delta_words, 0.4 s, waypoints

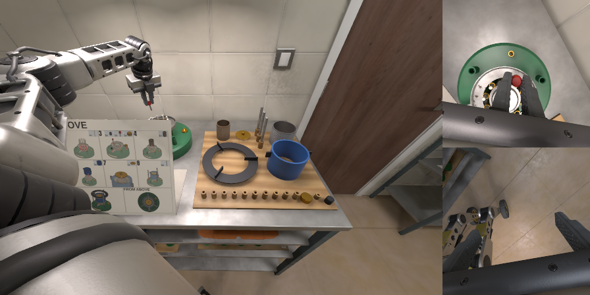R 432 266 -115, 0 100 0, 84 0 -54, 110. L -317 271 617, -23 94 24, 71 0 70, 15. Base. Head 33 41. Camera 479, 0 66 75, 100 0 0

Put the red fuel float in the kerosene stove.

R right 0 L left 38 down 59 away 22 ccw 3 close 4 B500500500
